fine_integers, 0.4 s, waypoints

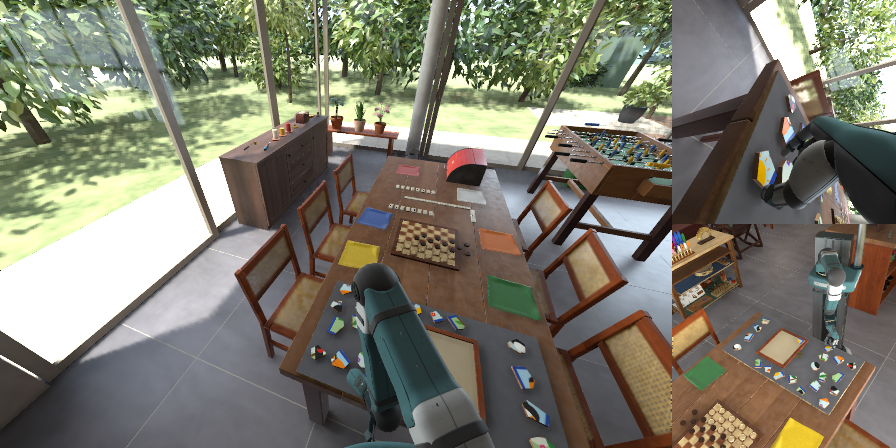R 376 129 808, 40 -25 -88, 57 82 2, 31, tips 15 15 124, 15 78 125, 6 44 74. Base. Camera 26 183 1744, 79 9 -61, 11 -99 0
37621,12935,80785,7951,25428,-1775,3060,1533,1547,12421,1481,7847,12549,605,4368,7387,0,0,0

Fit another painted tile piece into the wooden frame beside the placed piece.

37918,12714,78763,8078,25428,-1811,2418,1533,1947,12421,1482,7336,12549,606,4389,7401,6,0,0
